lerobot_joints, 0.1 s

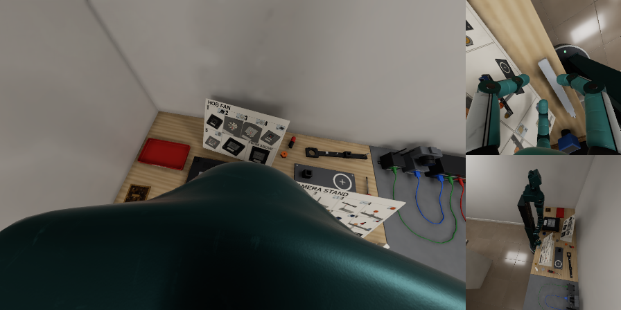R joints 97 -6 110 23 -70 143, 81 -323 906, -1 -1 -100, -47 88 0, 53, tips 0 -35 152, 30 17 152, -30 17 152. Torso joints 819. Base. Camera 89 8 1691, 40 7 -91, 16 -99 0
{"j1.pos": 96.7, "j2.pos": -6.4, "j3.pos": 109.6, "j4.pos": 22.7, "j5.pos": -69.6, "j6.pos": 143.4, "grip.pos": 36, "thumb_x.pos": 0.0, "thumb_y.pos": -35.5, "thumb_z.pos": 152.1, "index_x.pos": 30.1, "index_y.pos": 17.4, "index_z.pos": 152.2, "middle_x.pos": -30.1, "middle_y.pos": 17.4, "middle_z.pos": 152.2, "t1.pos": 819.3, "forward.pos": 0.0, "left.pos": 0.0, "turn_left.pos": 0.0}

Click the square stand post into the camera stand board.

{"j1.pos": 97.6, "j2.pos": -11.3, "j3.pos": 113.6, "j4.pos": 23.1, "j5.pos": -69.3, "j6.pos": 142.8, "grip.pos": 36, "thumb_x.pos": 0.0, "thumb_y.pos": -35.6, "thumb_z.pos": 152.1, "index_x.pos": 30.3, "index_y.pos": 17.6, "index_z.pos": 152.3, "middle_x.pos": -30.3, "middle_y.pos": 17.6, "middle_z.pos": 152.3, "t1.pos": 819.2, "forward.pos": 0.0, "left.pos": 0.0, "turn_left.pos": 0.0}
